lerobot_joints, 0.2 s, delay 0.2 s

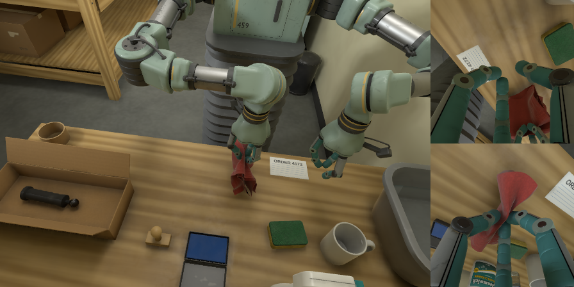R joints 80 13 -86 99 -137 114 135, 454 9 140, 0 -1 -100, -5 100 -1, 8, tips 0 -11 148, 9 9 147, -8 9 147. L joints 84 45 -86 110 -131 110 34, 471 216 164, 0 -1 -100, 100 9 0, 16, tips 0 29 147, 9 -5 147, -8 -5 146. Torso joints 465. Camera 890 -54 676, -66 -3 -75, -12 99 6
{"right_j1.pos": 79.9, "right_j2.pos": 12.6, "right_j3.pos": -86.1, "right_j4.pos": 98.6, "right_j5.pos": -137.4, "right_j6.pos": 114.4, "right_j7.pos": 134.7, "right_grip.pos": 5, "right_thumb_x.pos": 0.0, "right_thumb_y.pos": -11.1, "right_thumb_z.pos": 147.9, "right_index_x.pos": 8.7, "right_index_y.pos": 8.6, "right_index_z.pos": 147.0, "right_middle_x.pos": -8.0, "right_middle_y.pos": 8.9, "right_middle_z.pos": 147.2, "left_j1.pos": 83.5, "left_j2.pos": 44.8, "left_j3.pos": -86.1, "left_j4.pos": 109.7, "left_j5.pos": -130.5, "left_j6.pos": 110.4, "left_j7.pos": 33.9, "left_grip.pos": 11, "left_thumb_x.pos": 0.0, "left_thumb_y.pos": 28.7, "left_thumb_z.pos": 146.6, "left_index_x.pos": 8.7, "left_index_y.pos": -4.9, "left_index_z.pos": 146.8, "left_middle_x.pos": -8.4, "left_middle_y.pos": -4.8, "left_middle_z.pos": 146.4, "t1.pos": 465.5}

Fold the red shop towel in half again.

{"right_j1.pos": 73.3, "right_j2.pos": 26.9, "right_j3.pos": -88.2, "right_j4.pos": 108.0, "right_j5.pos": -140.8, "right_j6.pos": 108.4, "right_j7.pos": 133.4, "right_grip.pos": 0, "right_thumb_x.pos": 0.0, "right_thumb_y.pos": -4.4, "right_thumb_z.pos": 144.1, "right_index_x.pos": 8.9, "right_index_y.pos": 4.7, "right_index_z.pos": 147.0, "right_middle_x.pos": -8.6, "right_middle_y.pos": 5.1, "right_middle_z.pos": 146.8, "left_j1.pos": 83.5, "left_j2.pos": 44.8, "left_j3.pos": -86.0, "left_j4.pos": 109.8, "left_j5.pos": -130.5, "left_j6.pos": 110.4, "left_j7.pos": 34.0, "left_grip.pos": 11, "left_thumb_x.pos": 0.0, "left_thumb_y.pos": 28.5, "left_thumb_z.pos": 146.5, "left_index_x.pos": 9.8, "left_index_y.pos": -5.6, "left_index_z.pos": 146.3, "left_middle_x.pos": -8.0, "left_middle_y.pos": -5.0, "left_middle_z.pos": 147.0, "t1.pos": 465.4}
